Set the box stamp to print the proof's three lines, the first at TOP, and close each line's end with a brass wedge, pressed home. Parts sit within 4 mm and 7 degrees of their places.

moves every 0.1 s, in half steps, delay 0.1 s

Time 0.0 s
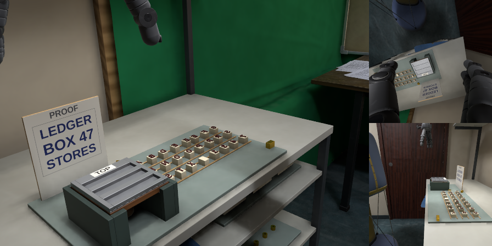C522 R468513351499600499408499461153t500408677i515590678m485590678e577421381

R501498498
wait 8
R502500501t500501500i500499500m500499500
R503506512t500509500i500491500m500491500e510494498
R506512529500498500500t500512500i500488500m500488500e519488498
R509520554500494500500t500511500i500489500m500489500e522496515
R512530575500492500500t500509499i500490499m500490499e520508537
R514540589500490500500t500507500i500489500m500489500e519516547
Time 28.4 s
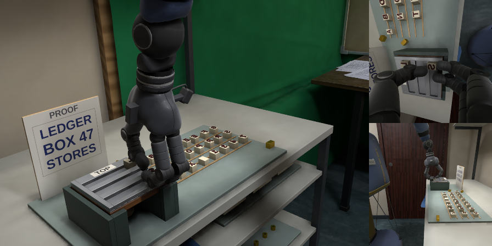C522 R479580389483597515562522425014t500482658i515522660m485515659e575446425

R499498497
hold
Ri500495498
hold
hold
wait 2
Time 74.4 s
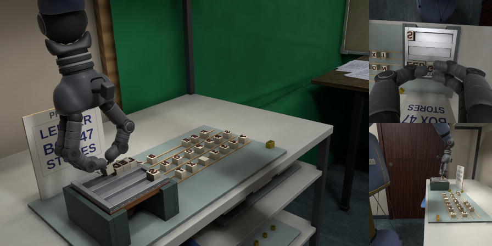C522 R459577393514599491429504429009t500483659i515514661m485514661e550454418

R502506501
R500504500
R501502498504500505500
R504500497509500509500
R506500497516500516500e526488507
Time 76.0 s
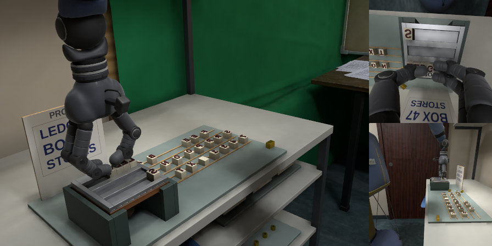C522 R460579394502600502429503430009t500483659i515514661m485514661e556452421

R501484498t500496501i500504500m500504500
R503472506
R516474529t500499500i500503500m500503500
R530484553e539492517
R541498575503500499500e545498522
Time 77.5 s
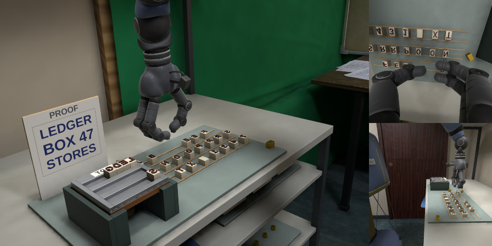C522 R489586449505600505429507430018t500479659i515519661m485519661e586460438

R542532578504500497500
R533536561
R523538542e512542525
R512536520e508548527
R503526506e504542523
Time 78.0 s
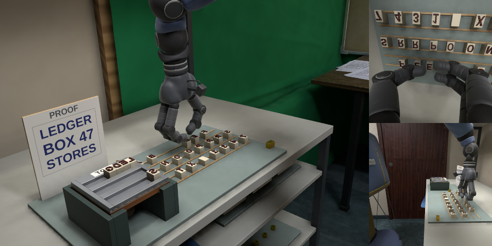C522 R497597464506600506429509430018t500479659i515519661m485519661e591468444

R499512497e500528513
Re497514505
R500498496i500499499
hold
Rt500505500i500495500m500495500
R499498497502502501500i500495500
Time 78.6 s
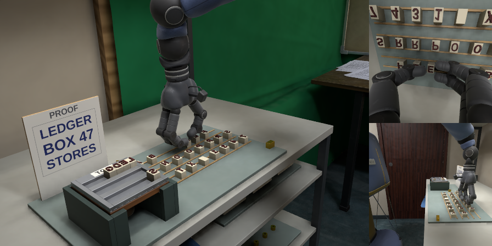C522 R497599464506600507429509430017t500479659i515519660m485519661e592471446

Rt500505500i500495500m500494500
Rt500504500i500495500m500494500
Rt500500499i500499499m500499499
Rt500501498i500498499m500498498
Rt500502497i500498498m500498497
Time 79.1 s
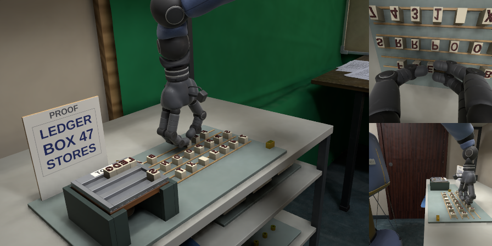C522 R497599464506600508429509431009t500483659i515514661m485514661e592471446

Rt500504498i500497499m500497499
Rm500497499
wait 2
R498480495
R496460491
R484440471501500498500
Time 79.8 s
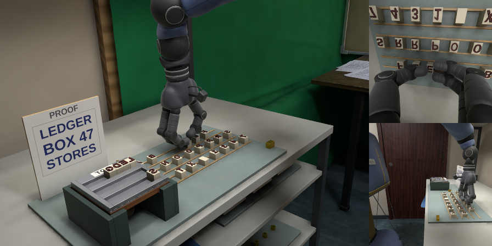C522 R496596464506600507429509431009t500483659i515514661m485514661e592469445

R471430445499500497500e470464475
R459428425497500496500e455460469
R455432416497500494500e449464468
R450438411497500494500e440464463
R450444411497500494500e434446446
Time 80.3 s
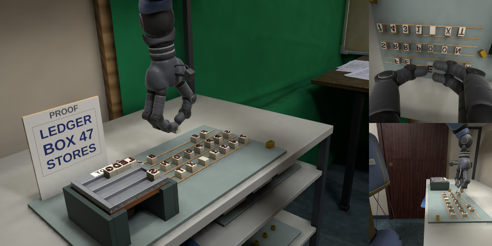C522 R487579448509599506429511430009t500483659i515514661m485514661e582458436

R449444410497500494500e434444441
R450444409497500494500e435456444
R450450409495500493500e433452434
R449454406495500493500e433456431
R448458403497500494500e434472441
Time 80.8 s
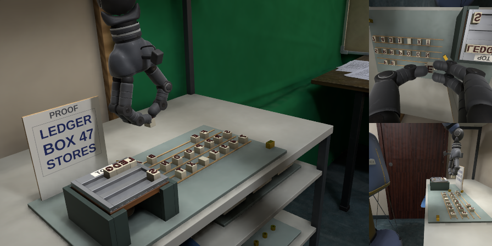C522 R474566424515599503430513430009t500483659i515514661m485514661e565443419

R446464402497500494500e436484447
R444474401496498495500e431474430
R446488402496498495500e430482432
R452516412496500495500e432510458
R461546429496500495500
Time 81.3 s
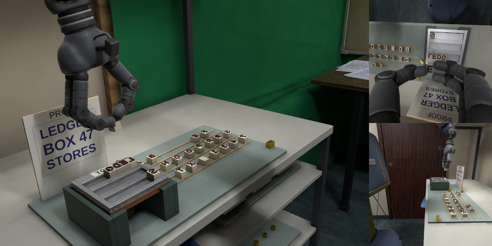C522 R461559401520598501431514429009t500483659i515514661m485514661e551438404

R477568458
R490570481498500499500
R498554492
R501534494
R502516496
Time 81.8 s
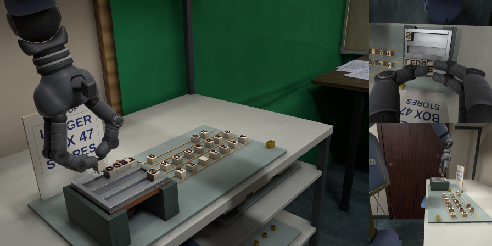C522 R456576390522597499432515428009t500483659i515514661m485514661e539449405

hold
hold
hold
R501502498
R503508499497502501500
R502508501
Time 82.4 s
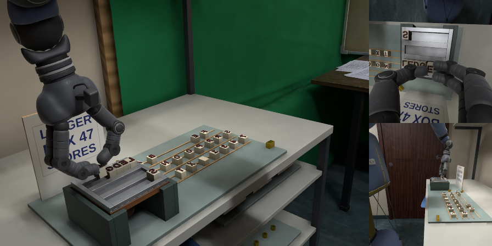C522 R456578390522598499432514428009t500483659i515514661m485514661e540450407

R502504501499500502500
R500500500504500505500e506496501
R503500499509500509500
R506500497516500516500
R507502495519500519500
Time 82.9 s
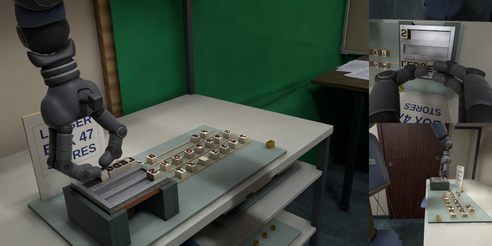C522 R456579391517599502430513429009t500483659i515514661m485514661e543449409

R506502494513500514500
hold
hold
Rt500502499m500498499
Rt500501500i500499500m500499500
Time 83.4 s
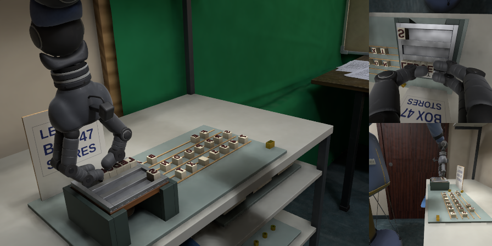C522 R457580391509599509429513430009t500483659i515515661m485515661e546447410

R502498496t500499500i500501500m500501500
R502496496t500497500i500502500m500502500
R503484499t500496500i500504500m500504500
R506472506i500504500m500504500
R521474525
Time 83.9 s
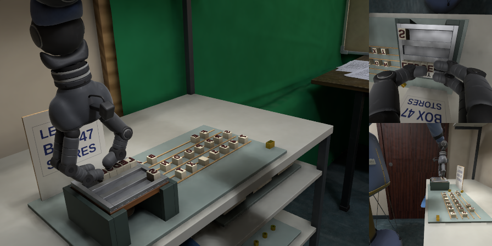C522 R457578391509599509429513430014t500480659i515517661m485517661e548446410

R539484546i500501499m500501499e544490524
R553496565499500502500e560496537
R559504575e567502544
R563510580499500502500e570508547
R563512577499500502500e568510546
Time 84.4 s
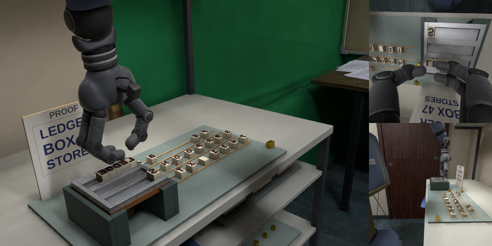C522 R468576405508599508429511430017t500479659i515519660m485519660e560444417

R563514577499500502500e569514545
R564516576499498502500e568516542
R563516577499498502500e572524544
R562516579499500502500e576546557
R563520577497500501500e576552557
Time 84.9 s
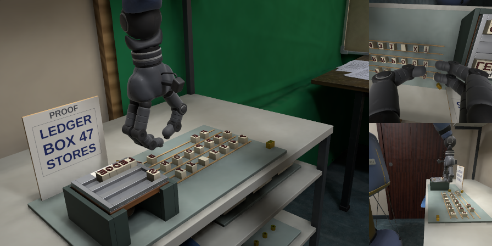C522 R486581429505600507430508429017t500479659i515519660m485519660e584451432

R563522577499500502500e570538543
R561524576499500502500e570544543
R562524575499500502500e573558546
R560528574
R556532569500500500500
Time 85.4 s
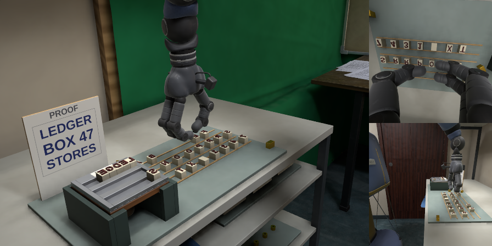C522 R501587448503600504430505429017t500479659i515519660m485519660e600460442

R544534553
R533536536502500501500
R515532518
R506524506e507530515
R499512497
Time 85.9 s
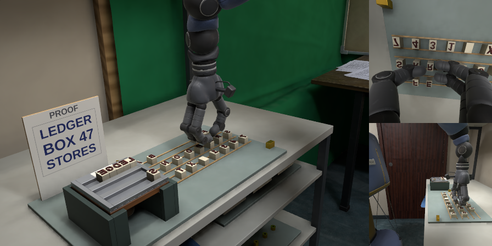C522 R512597461502600504430504429017t500479659i515519660m485519660e610468447

R500502496500500500500
hold
R499498497
hold
hold
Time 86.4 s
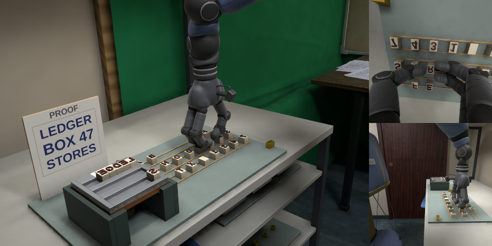C522 R512599462502600504430504429017t500479658i515518660m485518660e610471448

hold
hold
Rt500505500i500496500m500496500
R498496495500502500500m500495500
Rt500505500i500495500
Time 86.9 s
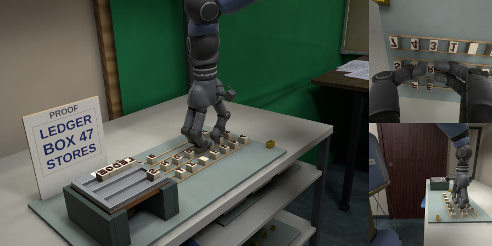C522 R512599462502600504430504429016t500480659i515518660m485518660e610471448

R499498497501502498500t500504500i500495500m500495500
Rt500499500i500500499m500499500
Rt500501498i500499499m500498499
Rt500502497i500498498m500498498
Rt500503498m500497498
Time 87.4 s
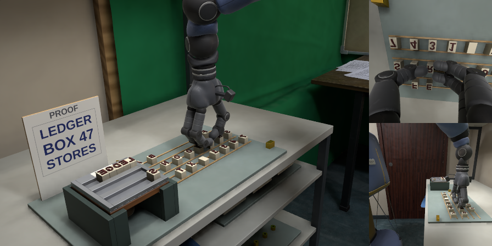C522 R512599461503600504429505430009t500483659i515515660m485514660e610471448

hold
hold
hold
R498480495
R494460490
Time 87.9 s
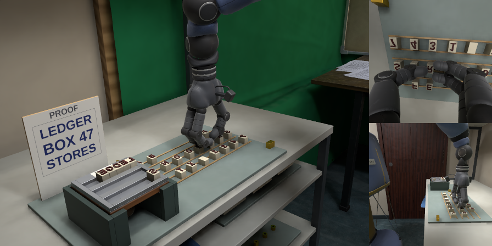C522 R512598461503600504429505430009t500483658i515515660m485514660e610470448

R479442472
R462436452499500497500
R449436435498500495500e446464477
R442438427498500495500e437462473
R437442423497500496500e436466472
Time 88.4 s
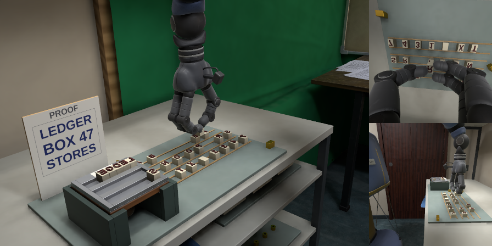C522 R502582449505600503429506430009t500483658i515515660m485514660e601461442

R438446421496500495500
R437448420496500495500e427470467
R437450420496500495500e421450448
R435452419497500494500e421450444
R434454416497500494500e422466451
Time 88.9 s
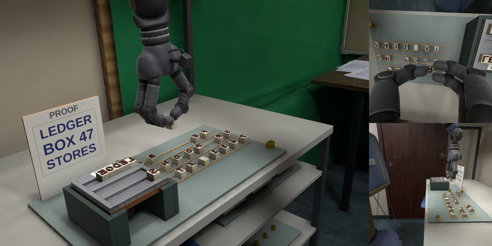C522 R487570430509600501429507430009t500483658i515515660m485514660e586452433

R434460416496500495500e425482459
R433462418496500495500e425472445
R434466416496498495500e421464432
R432470413497498496500e421474436
R432482411497500496500e421496448
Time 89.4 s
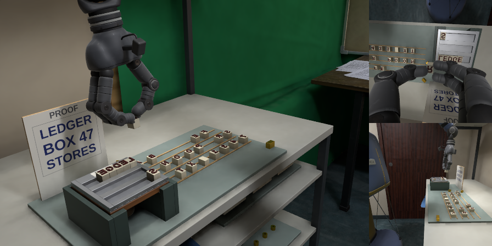C522 R469560408514599498430508429009t500483658i515515660m485514660e565442417

R432496415497500496500e421512457
R441524424497500496500e422528471
R452548437497500496500e430540487
R471566461e448548504
R487568482498500499500e467546514
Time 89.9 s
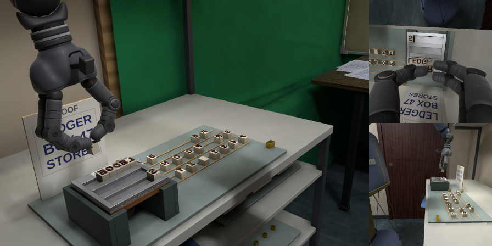C522 R454566388519598496431510429009t500483658i515515660m485514660e545444406

R498552495
R502532496
R502516496
hold
hold
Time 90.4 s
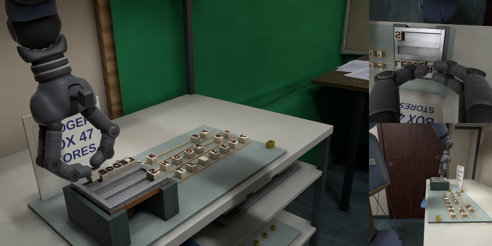C522 R453577387519598495431510429009t500483658i515515660m485514660e540452409

hold
R500502500497500501500
R502508501493502501500
R502508501
R502504501
R501500498504498505500
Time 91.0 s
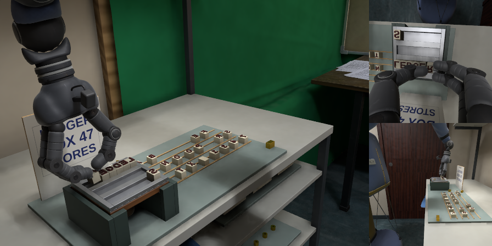C522 R453578388518598492430507429009t500483658i515515660m485514660e541454412

R502500496509498509500
R505500496516500516500
R507502495519500519500
R506502494513500514500
R502500496
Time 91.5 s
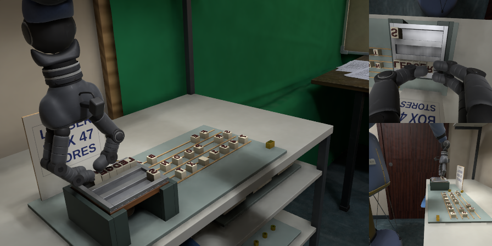C522 R454579388507600503430507429009t500483658i515515660m485514660e547452414

hold
hold
Rt500502500i500498500m500498499
R502498496t500501500i500499500m500499500
Rt500499500i500501500m500501500
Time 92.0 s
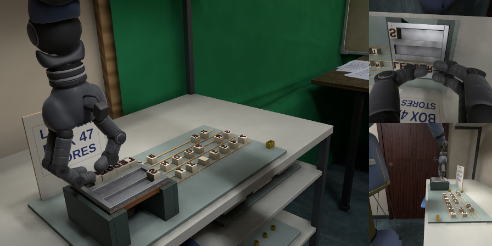C522 R454579388506600504429507430009t500483658i515514660m485514660e547452415

R501496498t500497500i500503500m500502500
R501488503t500496500i500504500m500504500
R505480512t500497500i500503500e513488500
R517482536499500502500t500499500e530490512
R526490562500500504500i500501500
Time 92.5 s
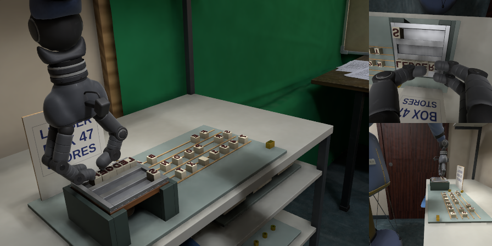C522 R455577390506600503429507429016t500480659i515518660m485518660e551450415

R534500584498500504500
R538506598497500505500
R538510602497500505500e564516549
R538512601497498505500e561516542
R538516598500498504500e556520540
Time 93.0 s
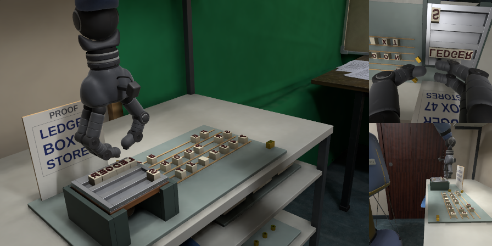C522 R464578415501600501429502429017t500480659i515519660m485518660e567453427

R539526596500500504500e550528538
R536536593e538530534
R532546583e524536531
R520556554e511550534
R511560529e506568540
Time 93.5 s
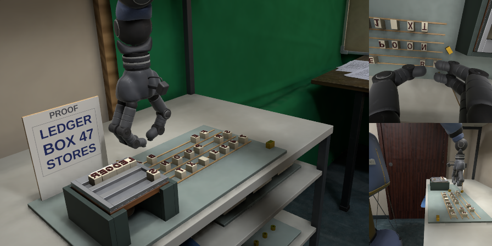C522 R474588440499600500430499429017t500480659i515519660m485518660e577461436

R504550509e501560532
R502534501e495536518
hold
R498502495
hold
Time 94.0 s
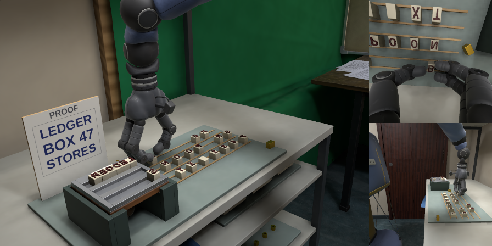C522 R475598442499600500430499429017t500480659i515519660m485518660e577469441

hold
Rt500505500i500496500m500496500
R500498496500502500500i500495500m500495500
Rt500505500i500495500m500495500
Rt500504500i500495500m500495500
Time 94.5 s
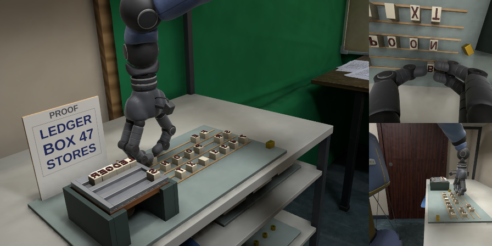C522 R475599442499600500429499430009t500483659i515515660m485515660e577469441

Rt500500499i500499499m500499499
Rt500502498i500498498m500498498
hold
Rt500503498i500497499m500497498
hold
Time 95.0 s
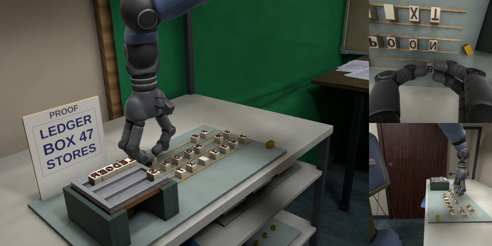C522 R475599442499600500429499430009t500483658i515515660m485515660e577469441

hold
R499482497
R499466493
R499448477499500497500
R499440456497500496500
R497436435497500494500e484464475
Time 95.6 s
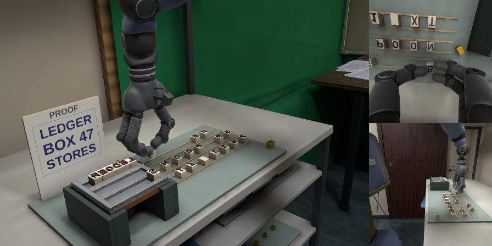C522 R475589438500600499429500430009t500483658i515515660m485515660e578464438

R496442420494500490500e473464470
R496448411495500488500e467468468
R497454409494500490500e467476473
R496456407492500489500e465478472
R497462405492500489500
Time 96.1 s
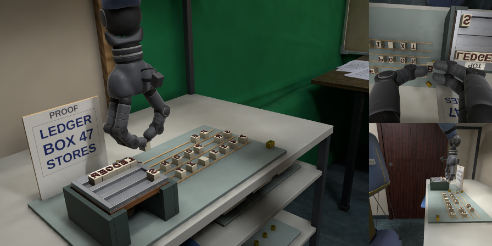C522 R474576415508600495429502429009t500483658i515515660m485515660e571455430

R495470409494500490500
R497478418496500491500
R499496436
R498512453497500496500
R499522477
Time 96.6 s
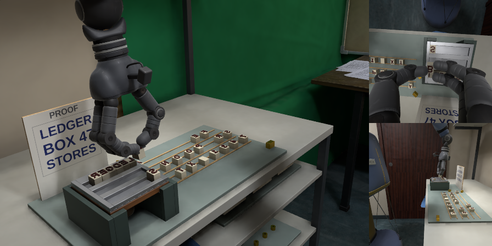C522 R474573396515599492430505429009t500483658i515515660m485515660e564454426

R499522490e491512504
R500512496
hold
hold
hold
